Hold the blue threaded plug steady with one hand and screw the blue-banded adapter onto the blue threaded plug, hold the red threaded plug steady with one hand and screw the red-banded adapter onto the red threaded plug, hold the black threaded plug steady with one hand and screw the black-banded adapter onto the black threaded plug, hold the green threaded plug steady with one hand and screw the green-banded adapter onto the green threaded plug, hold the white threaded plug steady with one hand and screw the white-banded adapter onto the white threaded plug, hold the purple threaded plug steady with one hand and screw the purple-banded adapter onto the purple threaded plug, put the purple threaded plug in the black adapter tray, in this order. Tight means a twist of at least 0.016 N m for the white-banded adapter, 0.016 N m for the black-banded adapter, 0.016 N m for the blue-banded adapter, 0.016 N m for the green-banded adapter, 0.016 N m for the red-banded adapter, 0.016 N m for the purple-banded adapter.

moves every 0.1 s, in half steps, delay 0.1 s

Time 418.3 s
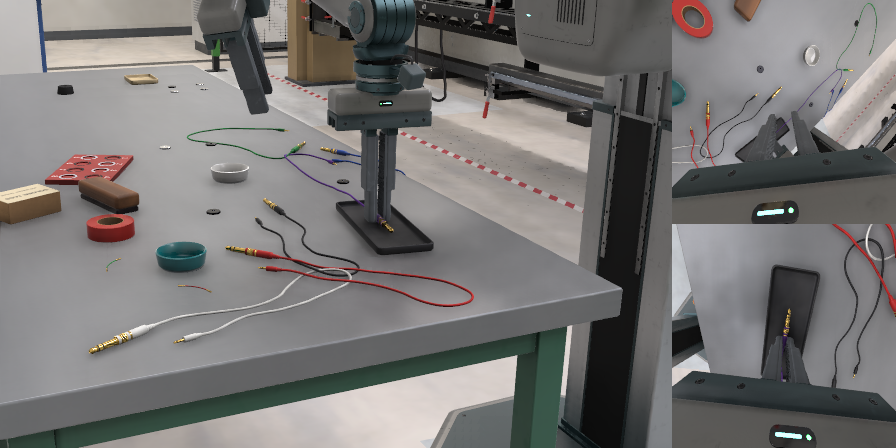C518 R514594544500600499404500473008e483504620 L475554547521588543507454589029e543495494

hold
hold
R502498501500500500514 L502498497495492497500
R501496503500500500512 L502498489491480492500
R501484503 L504500476483460486500
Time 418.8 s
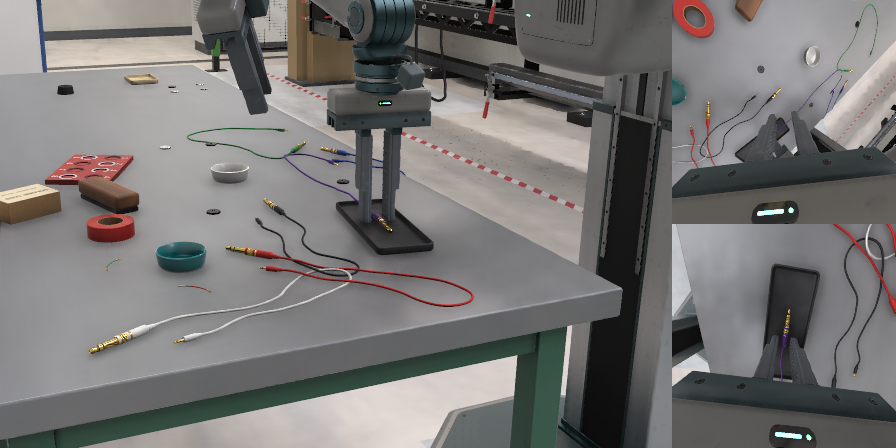C518 R514594544500600499404500473020e483504620 L475554546521588543503456590029e544494494

R501468503500500500504 L505500463474442481500
R502434501 L506502447468422476500
R503406502500500500514 L506502440462408475500
R502382501 L506502432461398476500e522452486
R502382504500500500507 L506502432461396476500
